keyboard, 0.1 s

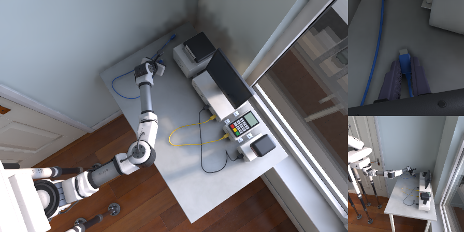R -76 1166 526, 26 81 54, 90 0 -43, 16. Base. Camera 1182, 0 98 21, 100 0 0

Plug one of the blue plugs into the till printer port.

> d1 r6 s2 x7
